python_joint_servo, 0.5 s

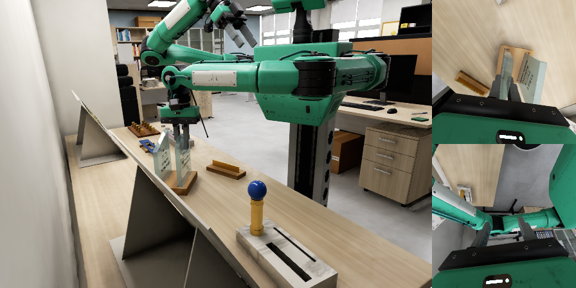R joints 107 41 -63 119 -57 76 -1, 397 -37 438, -1 64 -77, -100 -1 0, 62. L joints 92 -4 -90 73 92 -90 -75, 577 -159 142, 1 0 -100, 46 -89 1, 15. Torso joints 593. Camera 1143 441 411, -73 -60 -31, -62 78 -4
right.servo_j([1.865, 0.709, -1.091, 2.076, -0.988, 1.321, -0.022])
right.gripper.move(0.062)
left.servo_j([1.612, -0.076, -1.571, 1.266, 1.601, -1.574, -1.316])
left.gripper.move(0.015)
torso.move(0.593)

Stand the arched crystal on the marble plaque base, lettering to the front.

right.servo_j([1.865, 0.709, -1.091, 2.077, -0.988, 1.321, -0.021])
left.servo_j([1.650, -0.079, -1.532, 1.258, 1.627, -1.619, -1.319])
left.gripper.move(0.000)
